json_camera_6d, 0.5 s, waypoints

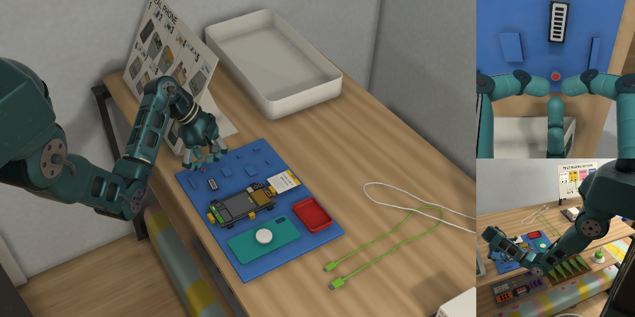R -92 10 1409, 5 71 70, -100 1 6, 15, tips 0 -16 136, 14 8 137, -14 8 137. Base. Camera 1041, -5 -71 -70
{"arm": {"position": [-0.092, 0.010, 1.409], "rotation": [-0.032, 0.706, -0.707, -0.998, 0.014, 0.058], "gripper": 0.015, "thumb": [0.000, -0.016, 0.136], "index": [0.014, 0.008, 0.137], "middle": [-0.014, 0.008, 0.137]}, "base": [0.000, 0.000, 0.000]}

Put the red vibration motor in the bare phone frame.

{"arm": {"position": [-0.090, 0.030, 1.429], "rotation": [-0.029, 0.705, -0.708, -0.998, 0.016, 0.056], "gripper": 0.015, "thumb": [0.000, -0.016, 0.136], "index": [0.014, 0.008, 0.137], "middle": [-0.013, 0.007, 0.137]}, "base": [0.000, 0.000, 0.000]}
